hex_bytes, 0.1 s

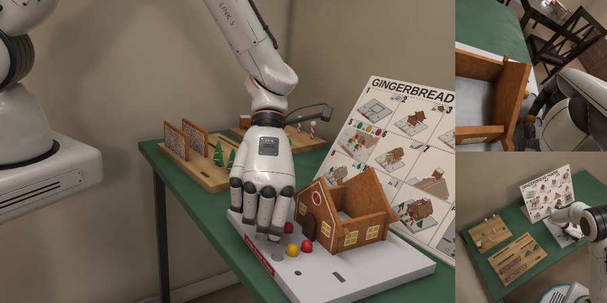R 92 377 540, 0 100 -2, -12 -2 -99, 5, tips 24 46 154, 25 82 157, 9 62 99, -14 58 88, -31 57 79. Base. Camera 1181, 1 37 93, 100 -3 0

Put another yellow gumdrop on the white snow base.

7FF806811800800800FD2800800800800800800800800800800800800800800800800800800
